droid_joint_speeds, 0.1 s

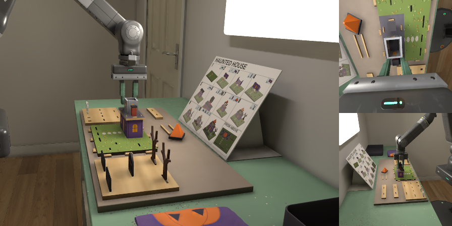R joints 3 40 90 0 50 97, 539 -94 124, 0 0 -100, -99 17 0, 28. Torso joints 477. Base. Camera 165 -1072 366, 46 85 -26, 88 -47 4

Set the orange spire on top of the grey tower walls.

[0.00, -0.15, -0.05, 0.00, 0.20, -0.01, 0.47, -0.001, 0.000, 0.000, 0.00]
